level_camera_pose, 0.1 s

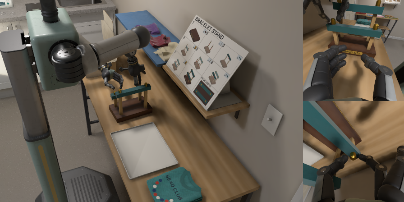R -41 962 1397, 23 97 2, 11 -4 99, 26, tips 0 -23 145, 23 102 130, 0 21 147, -23 102 130. L -184 1023 1459, 56 26 -79, -82 0 -58, 36, tips 0 28 144, 23 -26 147, 0 -26 146, -23 -26 146. Base. Camera 1113, 2 61 79, 100 -3 0
R490741599523597502511496599026t500500500i500500500m500500500r500500500 L454756615556526421418500442036t500500500i500500500m500500500r500500500 B500500500

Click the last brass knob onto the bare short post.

R490741599524597501511497599026i500499501r500499500 Lt500501500
